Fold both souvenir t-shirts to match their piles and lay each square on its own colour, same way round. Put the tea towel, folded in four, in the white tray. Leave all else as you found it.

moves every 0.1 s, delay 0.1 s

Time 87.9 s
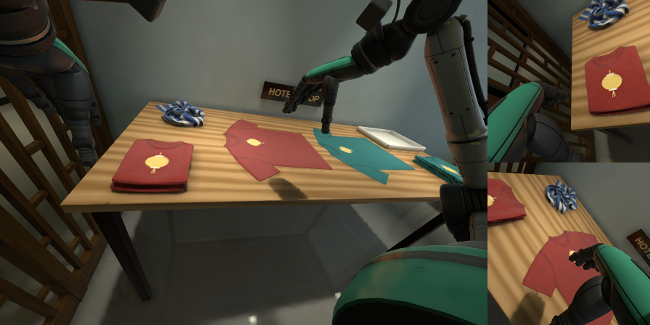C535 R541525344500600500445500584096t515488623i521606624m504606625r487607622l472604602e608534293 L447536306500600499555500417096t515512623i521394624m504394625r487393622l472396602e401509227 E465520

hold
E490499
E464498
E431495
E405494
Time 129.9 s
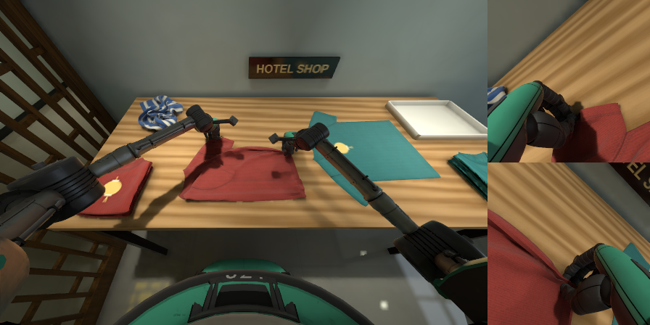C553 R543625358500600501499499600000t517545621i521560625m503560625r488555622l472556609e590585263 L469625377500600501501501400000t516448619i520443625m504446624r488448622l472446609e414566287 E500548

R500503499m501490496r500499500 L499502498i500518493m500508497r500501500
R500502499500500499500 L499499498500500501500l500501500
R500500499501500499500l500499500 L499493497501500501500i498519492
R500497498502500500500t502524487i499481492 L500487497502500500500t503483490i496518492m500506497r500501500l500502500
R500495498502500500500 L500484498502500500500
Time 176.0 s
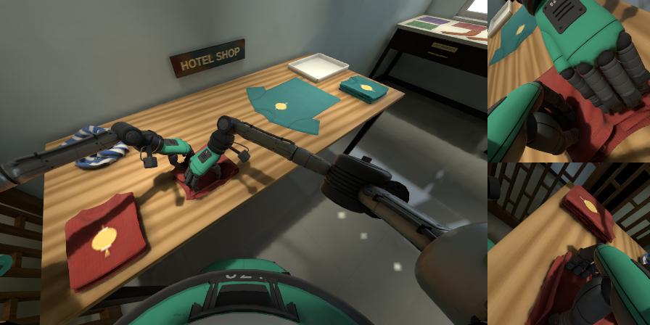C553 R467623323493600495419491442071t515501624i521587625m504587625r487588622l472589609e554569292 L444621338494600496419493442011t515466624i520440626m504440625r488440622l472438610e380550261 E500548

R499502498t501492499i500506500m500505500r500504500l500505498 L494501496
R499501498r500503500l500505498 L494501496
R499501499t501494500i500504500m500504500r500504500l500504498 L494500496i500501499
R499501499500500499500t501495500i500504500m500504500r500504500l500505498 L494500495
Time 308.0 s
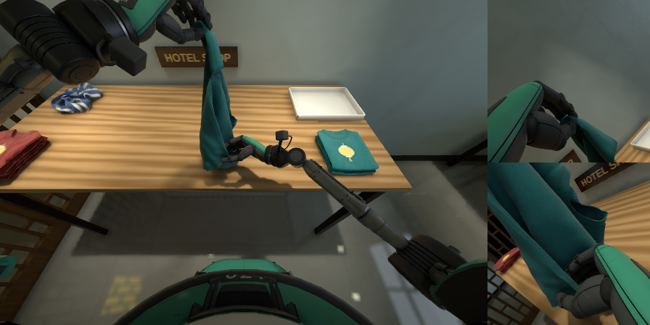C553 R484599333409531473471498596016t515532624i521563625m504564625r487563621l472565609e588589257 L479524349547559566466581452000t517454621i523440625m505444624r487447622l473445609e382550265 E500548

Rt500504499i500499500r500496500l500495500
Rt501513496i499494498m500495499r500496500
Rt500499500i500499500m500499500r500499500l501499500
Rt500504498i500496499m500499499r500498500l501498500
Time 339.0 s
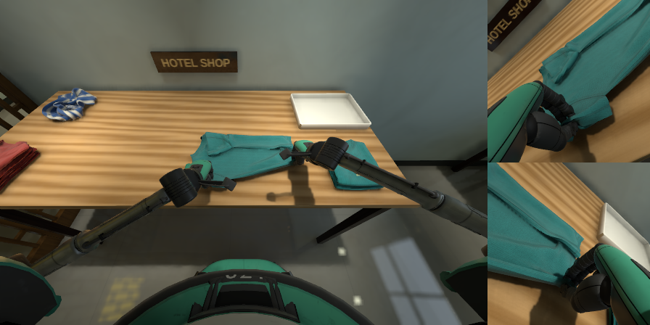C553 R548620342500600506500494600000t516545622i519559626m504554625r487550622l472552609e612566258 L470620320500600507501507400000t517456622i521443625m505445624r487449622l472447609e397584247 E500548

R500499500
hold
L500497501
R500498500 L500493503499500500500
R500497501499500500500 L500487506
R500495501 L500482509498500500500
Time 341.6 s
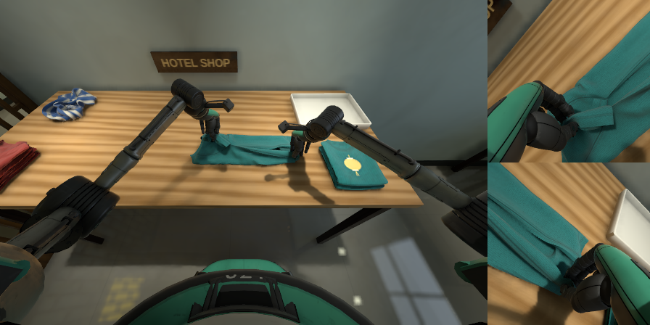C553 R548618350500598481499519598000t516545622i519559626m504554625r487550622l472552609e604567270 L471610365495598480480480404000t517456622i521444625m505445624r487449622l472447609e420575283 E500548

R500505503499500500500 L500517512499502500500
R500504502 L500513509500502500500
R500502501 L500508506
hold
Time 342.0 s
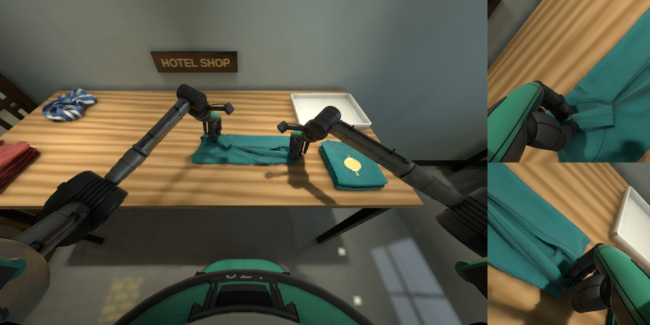C553 R548620351500598480499520598000t516545622i519559626m504554625r487550622l472552609e602568271 L471616369495598479477479405000t517456622i521444625m505445624r487449622l472447609e423575284 E500548

hold
hold
R500499499 L499498497
R500498498499500500500 L499496495
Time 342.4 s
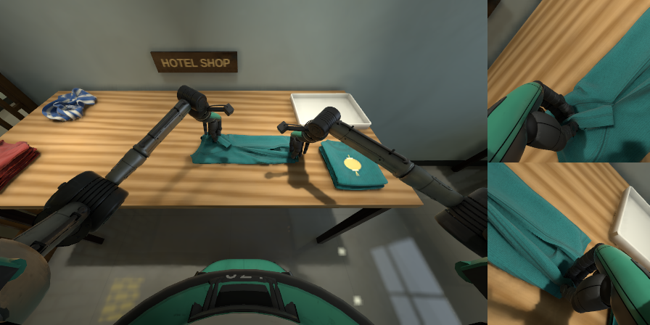C553 R548620351500598480499520598000t516545622i519559626m504554625r487550622l472552609e603568271 L471615369495598480477479405000t517456622i521444625m505445624r487449622l472447609e422575284 E500548

R500498496 L499495491
R500498494 L499495488e490501495
R500500493501500500500 L499501487501500500500
R500502495502500500500 L499506489502500499500
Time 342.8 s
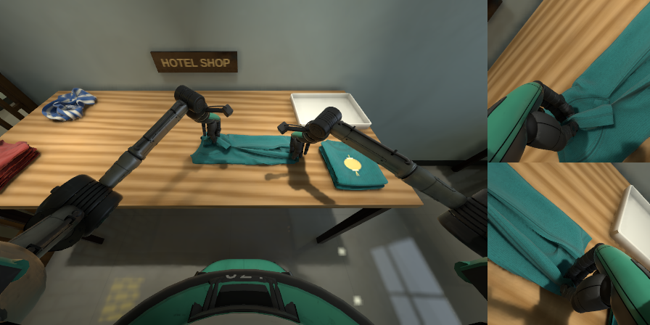C553 R548619349500598480499520598000t516545622i519559626m504554625r487550622l472552609e604568269 L470614364495598481477480405000t517456622i521444625m505445624r487449622l472447609e419576282 E500548

R500504496502500500500 L499508493502500499500
R500504497502500500500 L499507497502500500500t502477489
R500502500503500500500t501516493i501484494m501495497r500502500l500502500 L500504499503500500500t501484493i499512495m500504498r500499500l500499500
R500500502504500500500t500502499i502493497m500500499r500506500l500505500 L500501501503500499500t499498499i499504499m500499500r500494500l500494500
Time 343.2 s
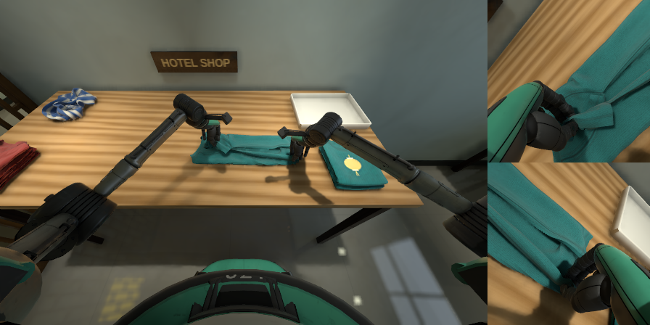C553 R548621348500599483499517599000t516545622i519559626m504554625r487550622l472552609e605568268 L470617362496599484477484404000t517456622i521443625m504445624r487449622l472447609e417578279 E500548

R500500502504500500500t499489502i502501499m500506500r501507500l500508500 L500500502504500499500t498510502i500497500m500494501r501493499l501494500
R500500501504500500500t498490502i502499499m500504500r500507500l500505500 L500499502504500499500m500496501r500493500l500494500
R500500501504500500500t498485502i501506500m500509501r500508500l499510500 L500500501504500499500t499515502i500492500m499492500r500491500l500493500
R500500502504501500500t499494501i500504500m500504500r500505500l500505500 L500500502504500499500t500506501i500496500m500497500r500496500l500495500
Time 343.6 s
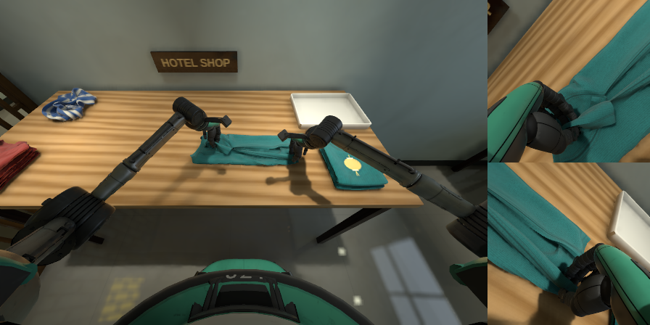C553 R548621349500599489499511599010t515534624i521559625m504560625r488559622l472560609e606568266 L470617364497599490476490403012t515467624i521440625m504439625r487440622l472439609e416579277 E500548

R500501502504501500500t500492500i500508500m500507500r500509500l500508500 L501501502504500499500t500507500i500493500m500493500r500493500l500492500
R500501502505500500500m500505500l501506500 L501500502504500499500r500495500l500494500
R500501503506500500500 L501500504506500498500
R500500504508500500500 L502500508508500498500
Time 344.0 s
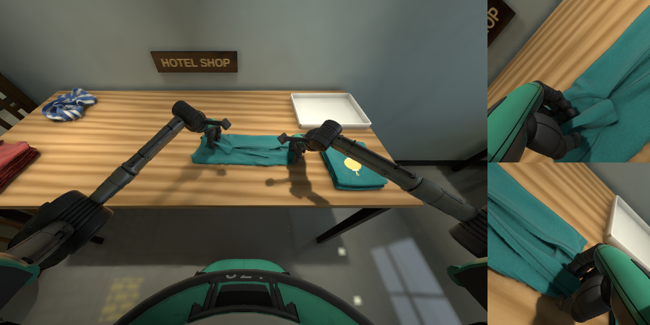C553 R548621351500600496500504600025t515527624i521567625m504567625r488568622l473569609e606569265 L471617365499600497476497403025t515473624i521433625m504433625r487433621l472431609e415580275 E500548

R500501507510500500500 L503500512510500498500
R500501510512500500500 L504500516512500497500
R500501511512500500500 L504500518512500497500
R500499511511500500500 L504500518511500497500
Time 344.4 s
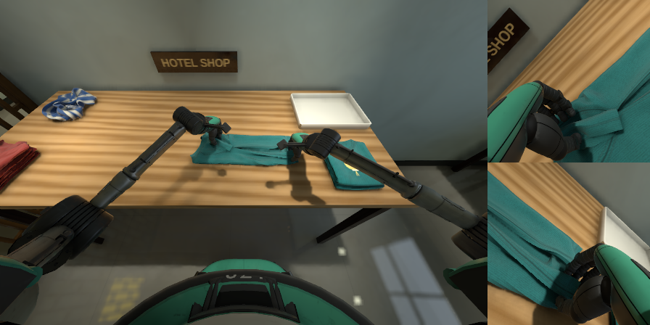C553 R548622355500599512499488599026t515526624i521567625m504568625r488568622l473570609e607570262 L472618372503599513476513404026t515473624i521433625m504432625r487432621l472431609e415582274 E500548

R500499512510500500500e499502499 L504498518509500498500
R500497513508500500500 L504497518508500498500
R500492512505499500500 L506491516505501499500
R500487510502498500500 L507487512502502500500
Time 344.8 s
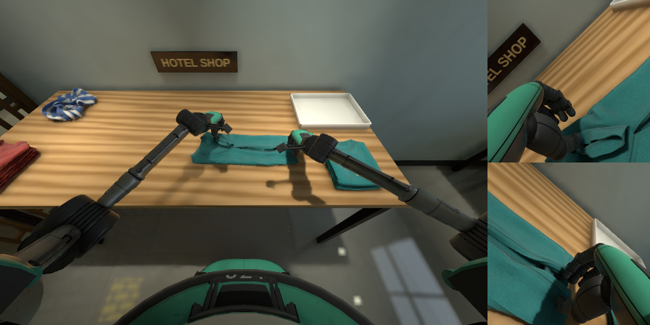C553 R548620361500597523499477597026t515526624i521567625m504568625r487568622l473570609e606571262 L474616380506597523476524406026t515473624i521433625m504432625r487432621l472431609e418582276 E500548

R501483507500497500500 L506482508500503500500
R502481505499496500500 L505481505499504500500
R502479503499495500500 L504480503499505500500
R501479502498495500500 L504481502498505500500
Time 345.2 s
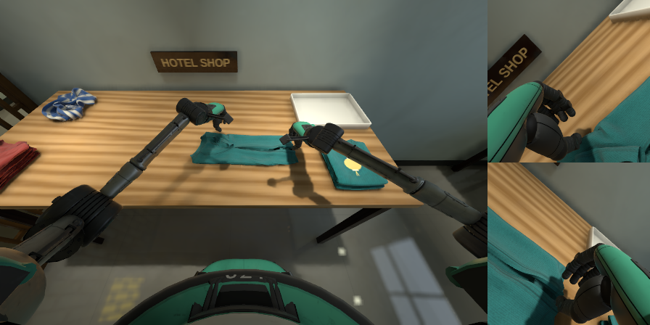C553 R548612363499597523493477597026t515526624i521567625m504568625r488568622l473570609e607568264 L477608383507597522471523407026t515473624i521433625m504432625r487432621l472431609e419578280 E500548

R500483501498496500500 L503484501498504500500
R501488500 L503488501499503501500
R500494500499499500500 L501494500
R500497500
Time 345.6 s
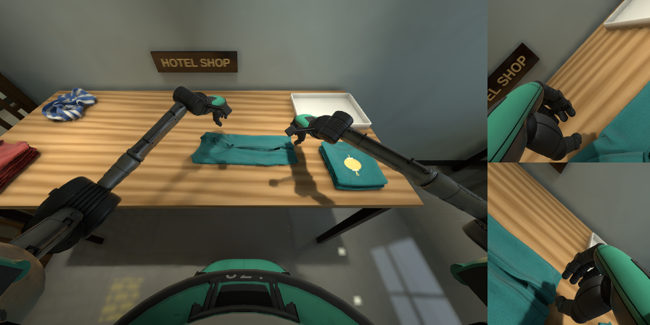C553 R549607363498598521490479597026t515526624i521567625m504568625r488568622l473570609e609565265 L478603383507598520466521408026t515473624i521433625m504432625r487432621l472431609e419576282 E500548

hold
hold
B501500500
B506497500
B514493501
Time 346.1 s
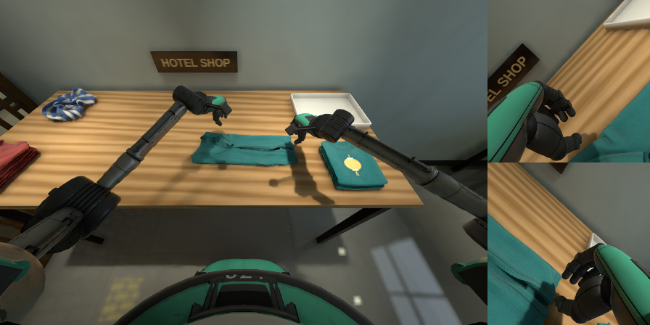C553 R549607364498598520489480597026t515526624i521567625m504568625r488568622l473570609e609565266 L478603383507598520466521408026t515473624i521433625m504432625r487432621l472431609e420576283 E500548

L502501502 B522488501
L503502504499500500500 B528485501
B529484501
B526486501
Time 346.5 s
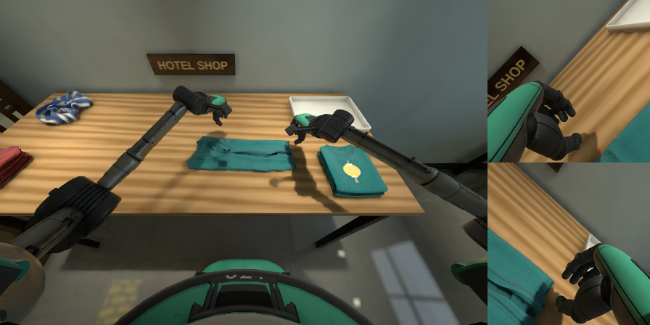C553 R549607363498598520489480597026t515526624i521567625m504568625r488568622l473570609e609565267 L478603383507598520467521408026t515473624i521433625m504432625r487432621l472431609e420576284 E500548

B520490501
L498497496 B511495500
hold
L498498497
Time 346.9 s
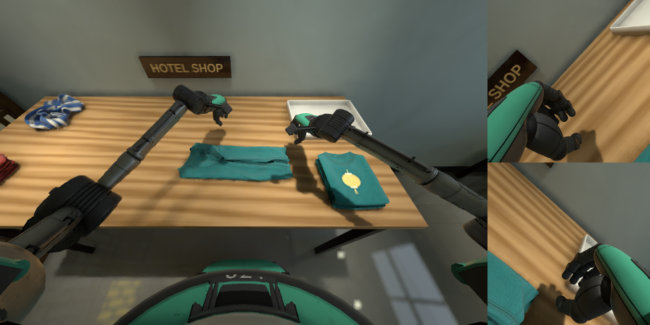C553 R549607363498598520489480597026t515526624i521567625m504568625r488568622l473570609e608565264 L478603383507598519466520408026t515473624i521433625m504432625r487432621l472431609e419576281 E500548

hold
hold
hold
hold
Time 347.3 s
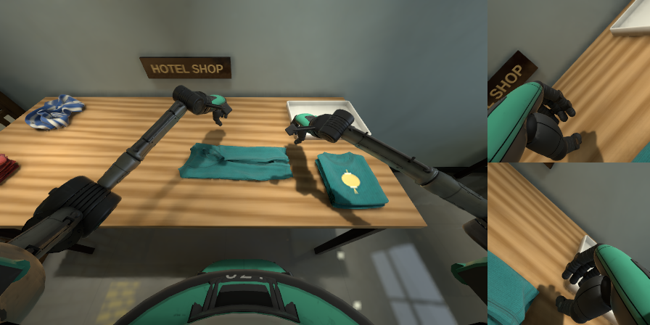C553 R549607363498598520489480597026t515526624i521567625m504568625r488568622l473570609e609565265 L478603383507598520467521408026t515473624i521433625m504432625r487432621l472431609e419576282 E500548

hold
R500498496500496500500i500501500l500501500 L500498498500503500500t500501500l500499500
R500498494500492500500t500499500i500502500m500501500r500501500l500502500 L500498498500506500500t500502500i500499500m500499500r500499500l500498500
R500498491499488500500 L501499497499509500500
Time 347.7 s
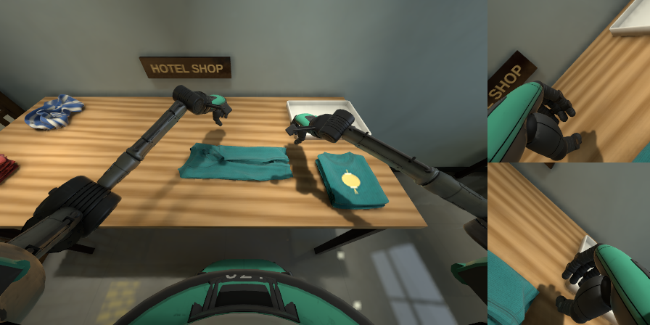C553 R549607363498598520486480597026t515526624i521568625m504568625r488568622l473570609e610564264 L478603383507598519464521409026t515474624i521433625m504432625r487432621l472430609e419575282 E500548

R499498488498484500500t500498500i500502500m500502500r500502500l500502500 L502499496499512500500t500502500i500498500m500498500r500498500l500498500
R499497487498482500500 L503498495499513501500
R499497487499481499500t500498500i500502500m500502500r500502500l500502500 L505498494499513501500t500502500i500498500m500498500r500498500l500498500
R499497487499482499500 L507498494499514500500
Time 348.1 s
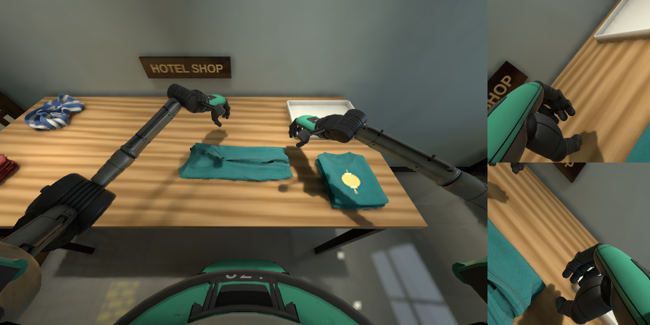C553 R548606358494598517464482591030t515524624i521570625m504570625r487570622l473572609e615558261 L479602381509598516449519416030t515476624i521431625m504430625r487430621l472428609e417573283 E500548

R498497487498482500500t500498500i500502500m500502500r500502500l500502500 L507498494499514500500t501502500i500498500m500498500r500498500l500498500
R498497487498482500500 L509498494499513501500
R498498487498482499500t500497500i500502500m500502500r500502500l500502500 L511499494499513501500t500502500i500498500m500498500r500498500l500498500
R498499488498482499500 L513499493499514501500r500498500
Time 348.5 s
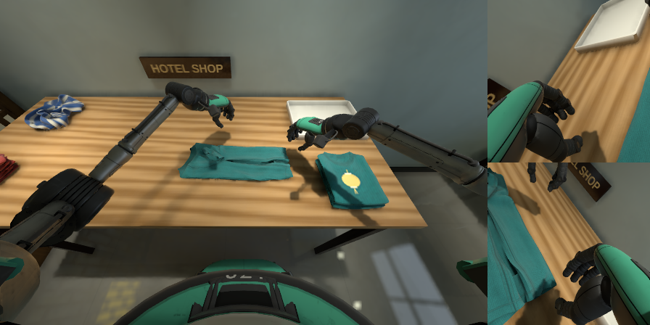C553 R547605352491599513441484579034t515523624i521572625m504572625r487572622l473574609e617554260 L483602378511599513433517428034t515478624i521429625m504428625r487428622l472426609e418572285 E500548

R497499488498482499500t500497500i500502500m500502500r500502500l500502500 L514499492499514501500t500503500i500497500m500498500r500497500l500498500
R497499488499482499500m500502500r500502500 L515499492499514501500l500498500
R497498488499482499500t500497500i500502500m500503500r500503500l500503500 L518499492498515501500t500503500i500497500m500497500r500498500l500497500
R496498488499482499500 L520499491498515501500
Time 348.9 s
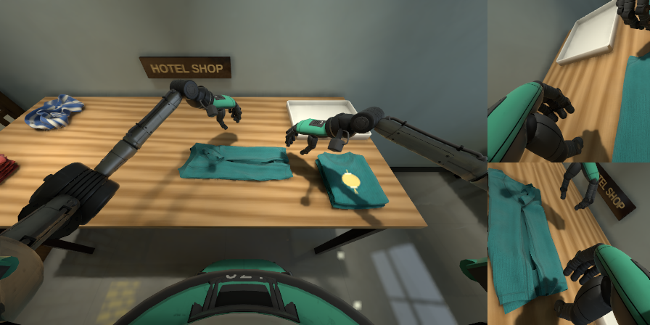C553 R546604347490599509422487561039t514520624i521574625m504574625r487574622l472576609e617554260 L489602375512599509419515443039t515480624i521426625m504426625r487425622l472424609e421570288 E500548

R495499488499482499500t501497500i500503500m500503500r500503500l500503500 L522499491499515502500t500503500i500498500m500497500r500497500l500497500
R495500489499482498500 L524500490499515502500r500498500
R495500490499482498500 L527500489499515502500
R495501490499482498500 L530501488499515502500
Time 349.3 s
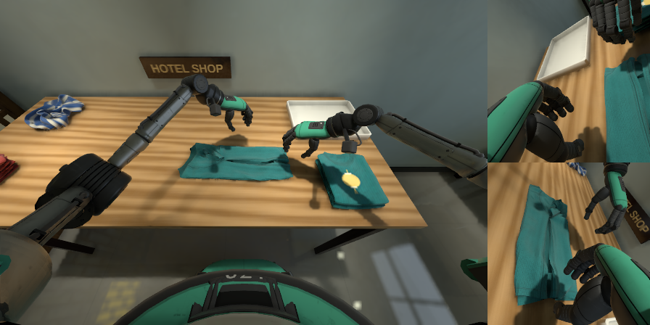C553 R544604342491599505408490538045t515517624i521577625m504577625r487578622l472579609e615555263 L499602371511599504408512463045t515483624i521424625m504423625r487423622l472420609e429568292 E500548

R494502491499484498500 L534503488499515503500
R494504492499486498500e494501510 L537506488500513503500
R494506494499488498500 L538509489500511502500
R495507495499490498500 L538510490500510502500
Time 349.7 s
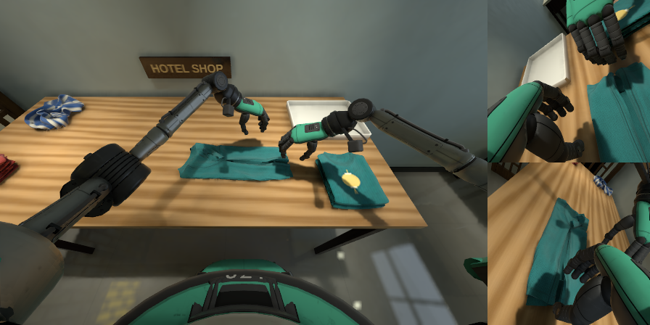C553 R542606338493600502402493516046t515516624i521577625m504577625r487578622l472579609e613556266 L513604365507600502402508482045t515483624i521424625m504423625r487423622l472420609e441565295 E500548

R495508495500492498500 L538510490500509502500
R495508496500493499500 L538511490500508502500e532489504
R495508496500493499500 L537511490500507502500e530485504
R495506498500495499500 L530508493500505501500e526484503
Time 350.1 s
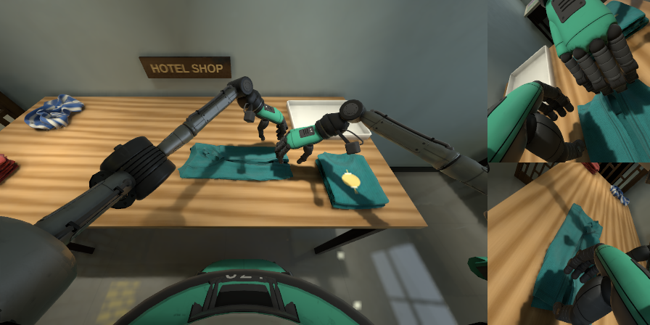C553 R539609336495600500400495504046t515516624i521577625m504577625r487578622l472579609e611558269 L529609361504600500400504495045t515483624i521424625m504423625r487423622l472420609e455560297 E500548

R497504499500497499500 L521505495500503500500e520487501
R498502499 L511503497500502500500e511493500
Le503498500
hold
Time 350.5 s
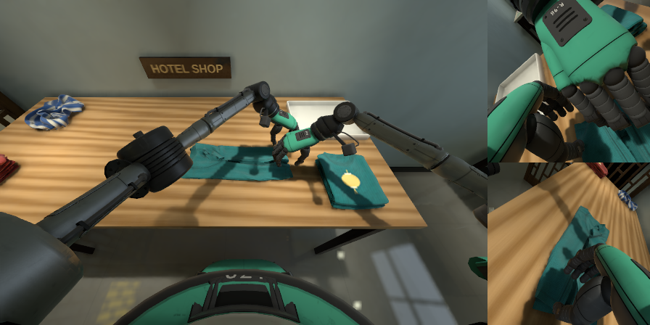C553 R538611336496600500400496500046t515516624i521577625m504577625r487578622l472579609e610559269 L537611359503600500400503500045t515483624i521424625m504423625r487423622l472420609e460556297 E500548

hold
hold
hold
R500503499t500499500i500501500m500501500r500501500l500501500 L500502500t500501500i500498500m500499500r500498500l500499500
R500506499500499500500 L500506501
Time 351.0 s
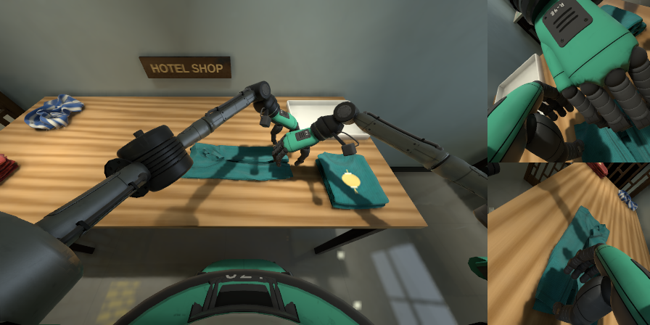C553 R538611336496600500400496500046t515516624i521577625m504577625r487578622l472579609e610559269 L537611359504600500400504500045t515483624i521423625m504423625r487423622l472420609e460556297 E500548

R501510499l500501500 L500511500e502498500
R502513499 L500514500e502497500
R502515499 L500515500501500500500e504498499
R501514498 L501515500e507499498
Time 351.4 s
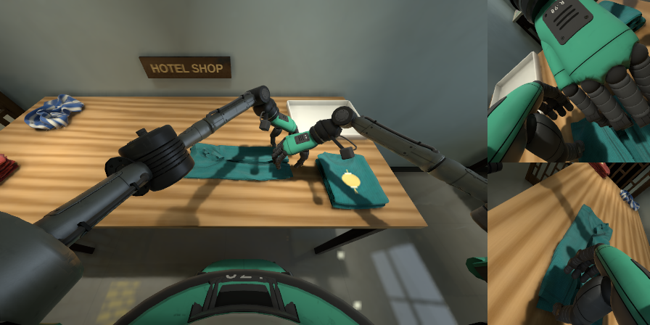C553 R539616335496600500400496500047t515516624i521578625m504578625r487579622l472580609e609560269 L537616360503600500400503500047t515484624i522422625m504422625r487421622l472419609e462556297 E500548

R501514498 L501515500e509498498
R501514499 L500514500e510498498
R501511499 L500511501e509498498
R500507499 L500508500e507499498
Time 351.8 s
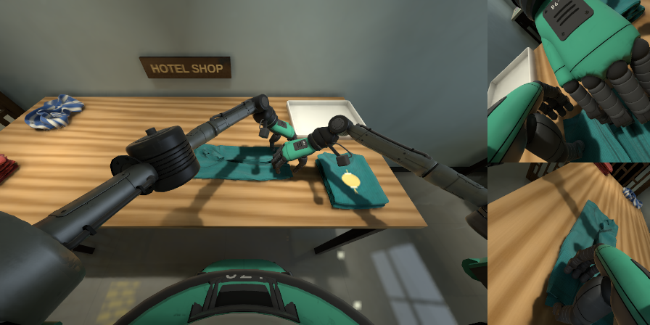C553 R539622335496600500400496500047t515516624i521578625m504578625r487579622l472580609e608562268 L537622360504600500400504500047t515484624i522422625m504422625r487421622l472419609e466555296 E500548

R500504499 L500504500
L500501500
R500500500
Lt500501501
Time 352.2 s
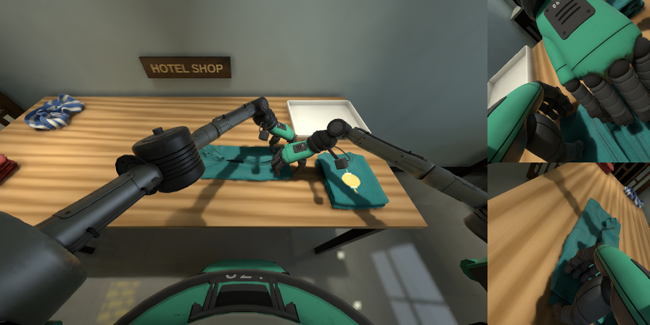C553 R539623334496600500400496500047t515516624i521578625m504578625r487579622l472580609e608562268 L537624360504600500400504500048t515484624i522422625m504422625r487421622l472419609e468555296 E500548

hold
R500501500 L500501500
R500503500 L500503499
R500504500
R500504500
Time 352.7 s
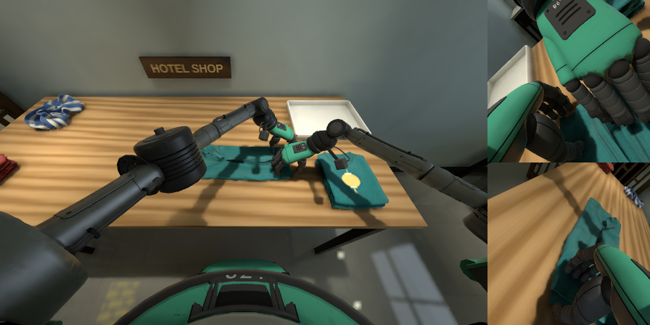C553 R539624335496600500400496500047t515516624i521578625m504578625r487579622l472580609e608563268 L537624360504600501400504500048t514485625i522422625m504422625r487421622l472419609e468555296 E500548

R500504500 L499503500t501500500
R500505500t500502500i500498500m500498500r500498500l500498500 Lt501498500i499502500m500502500r500502500l500502500
R500504500t500509500i499496500r500494500l500494500 L499503500t501491499i499504500r500506500l500506500
R499504500499500499500t501519497i499491499m500495499 L499504500t502482497i499509499m500505499r500506500
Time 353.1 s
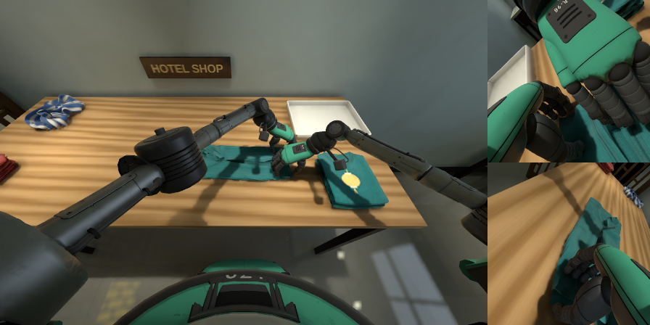C553 R539625335496600501400496499046t515516624i522577625m504577625r487577622l472579609e608563269 L537624360503600501400503500046t514484625i521423625m504423625r487422622l472421609e468555296 E500548

R499504500t502529493i499485498m500492499r500495500l500496500 L498504500t503472493i500514498m500508498r500505500l500505500
R500504500t502527492i500484497m500491499r500496500l500496500 Lt503471491i500515497m500510498r500505500l500504500
R500504499i500486497m500491499r500494500l500494500 L499502500t502481494i500511498m500509499r500506500l500506500
R500503499t500503500i500493499m500494500r500493500l500493500 L499501500t500495499r500507500l500507500
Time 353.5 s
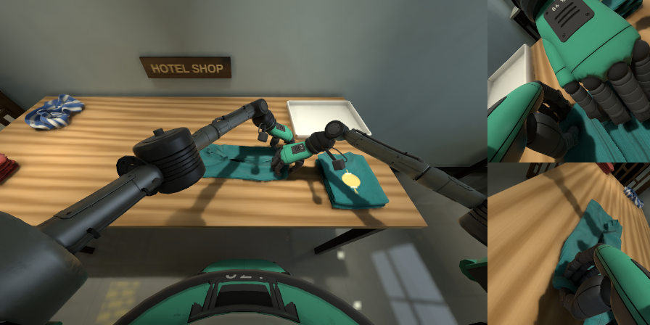C553 R538625335496600500400496499006t517545618i521564623m504569623r487570622l472573609e608563269 L536625360503600500400503500007t517456618i521437623m504432624r487429622l472427609e467555296 E500548

R500504499t500495503i500496500r500494500l500493500 L498502501t499504502i500503500r500507500l500506500
R499504499t499493503i500498500m500498501r500495500 L498503501t499505503i500502500m500501500l501505500
Rt499493503i500499500r500496500l500496500 Lt499507504i500500501m500500501r500501500l501501500
R500504499t499494502r500496500 L498503500t499514505i500497502m500499502r500498500l500498500
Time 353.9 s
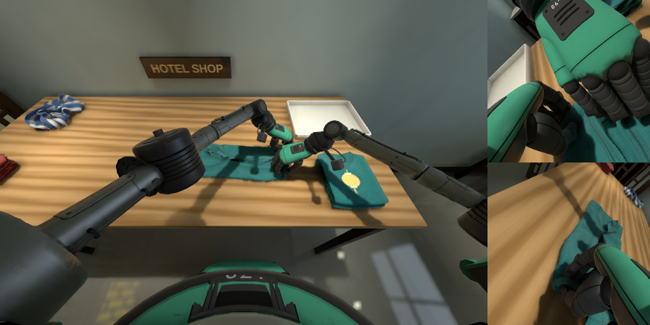C553 R538625335496600501400496500007t516541621i521561624m504564623r487563622l472565610e607564269 L536626360504600501400504500007t516458620i521438624m504436624r487437622l472435609e468555296 E500548

R500504499i500501501m500500501l500498500 L497503500t499508503i500498501m500499501r500502500l500501500
R499505499t500501500i500499500m500499501 L496504500t500500501i500502500m500502500l500503500
R499504499t502510497i500495499m500497500 Lt501492498i500506498m500504499r500504500l500504500
R499504499t503520492i500490497m500495499l501499500 L497504501t501488496i500509497m500505498
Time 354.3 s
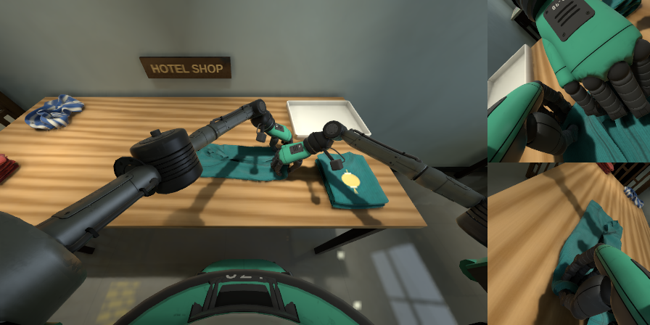C553 R537625335496600501400496500008t515537622i521559623m504562623r487560622l472563610e607564269 L535625360504600501400504500008t516459621i521437625m504436625r487438622l473436609e465556296 E500548

R499505500t503520491i500490497m500495499r500499500 L497504500t502482492i500513496m500507498r500502500l500502500
R499504500t502519491i499489496m500495499r500499500l500498500 L497504500t502483492m500506498
R499504499t502519491r500499500 Lt502483492i499512496
Rt502520491i499488496m501495499r500499500l500498500 L498504500t502483492i499513495m500506498r500502500l500502500
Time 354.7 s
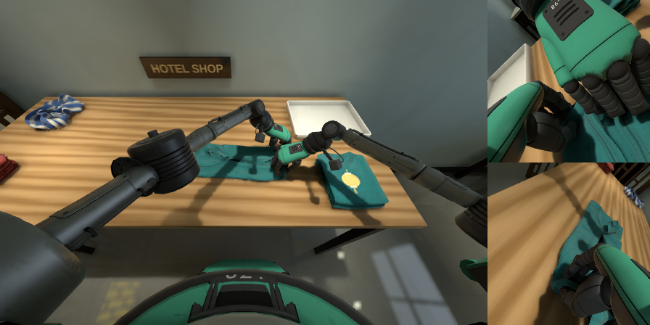C553 R536625335496600501400496500003t516541621i521558623m504559623r488558621l472561610e607564270 L534626360504600501400504500000t516455620i521439624m504440624r487440622l472439609e464556296 E500548

R499504499t503520491r500499501l500498500 Lt502482491i499514495
Rr500499501 Lr500502500l500502500
Rt503521491i500487496m500495499r500498500l500498500 Li499515495m501506498
Rt503521490
Rt503522490i499486495m500494498 Lr500501500
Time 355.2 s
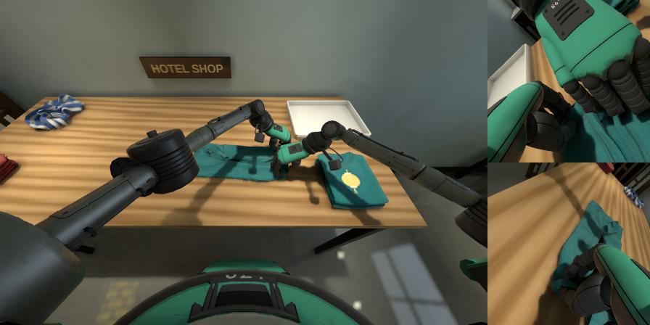C553 R536625335496600501400496500002t516541622i521558624m504558624r488556621l472558610e607564270 L534626360504600501400504500000t516455621i520439625m504440624r487443622l472441609e464557297 E500548

Rr500498500l500499500 L498505501t503481491l500501500
Rt502523489i499486495m500494498 Lm500506498r500501500
R500505500l500499500
Li500516494m500507497r500501500
Ri499485495m501493498 Ll500501500
Rl500499500 Lt503481490
Rt503524489r500499500
R500504500i500485494l500499500 L498504500
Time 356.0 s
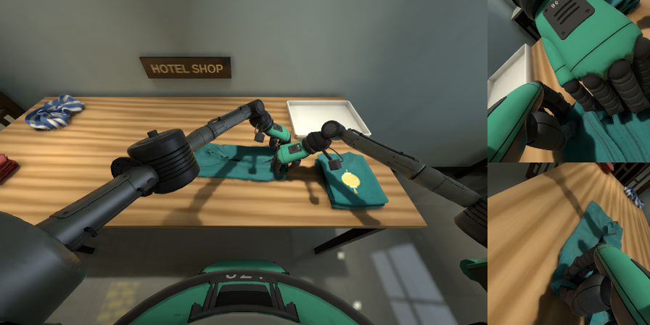C553 R536625335496600501400496500002t516540622i520557625m504557624r488554622l472556610e606564270 L534626360504600501400504500000t516454621i521439625m504440625r487444622l472443609e464556297 E500548

R499500500t503525489r500499500 L497499501
R497494500499500498500t503526488m500493497r500499500l500499500 L495492501
R494485500500500497500i499484494m500492497 L493483501500499499500
R490477499500500497500r500499500l500499500 L491476500r500501500
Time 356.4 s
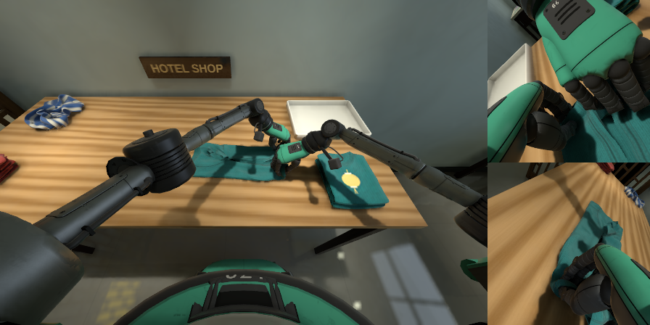C553 R535623335498600500400498500001t516541623i522557625m504557625r488553622l472555610e606563270 L533623360504600500400504500000t516454621i521439625m504441624r487444622l472443609e458557297 E500548

R488474499r500499500 L488473499500500498500e472492508
R487475499500500498500t502526487l501499500 L487474499
R485477500500500498500r500499500 L486476500499500498500
R483478501499500498500i497484493 L484477501499500497500
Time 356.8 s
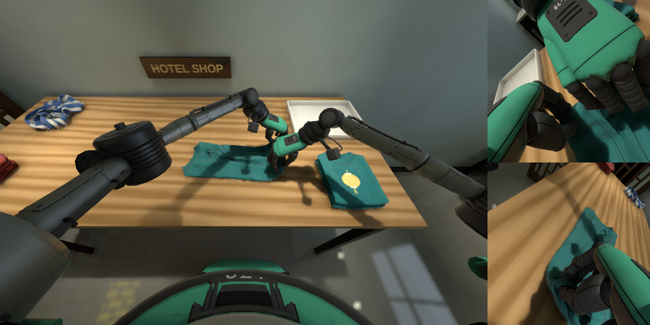C553 R530613335501600500400501500001t517541623i523557625m504557625r488552622l472554610e605560274 L528613360506600501400506500000t516454621i521439625m504442624r487445622l472443609e447554300 E500548

R481479501 L481479501499500497500
R480481500500500499500 L480480500500500497500
R478483500500500498500m501492497 L479481500500500497500
R477484500500500498500 L478483500500500497500
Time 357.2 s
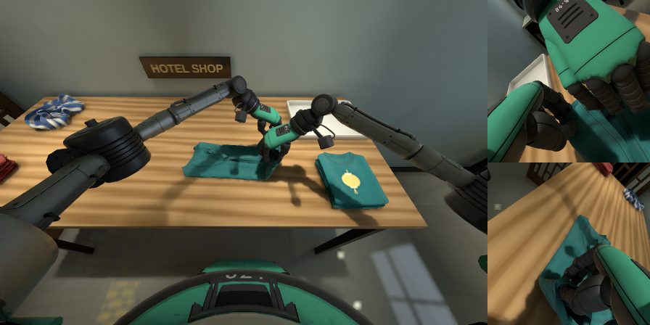C553 R522604335503600500400503500001t516541623i521557625m504557625r488552622l473554609e601559279 L520604360511599501401511499000t516454621i521439625m504442624r487445622l472443609e436553300 E500548

R476486501500500498500 L477486501499500497500
R475487501 L476487501499500496500
R474489501500500498500m500492496 L475488500500501496500
R474489501501500498500e483494515 L474490500500501497500
